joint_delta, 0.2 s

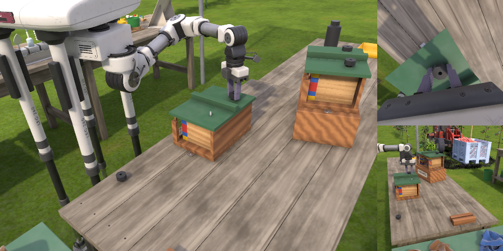R joints -81 107 78 116 70 93 -88, 635 143 169, 0 0 -100, 78 -63 0, 33. Torso joints 570. Base. Camera 905 -844 672, -36 77 -53, 91 40 -5

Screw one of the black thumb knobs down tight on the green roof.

R507466478502524536797467 B500500500
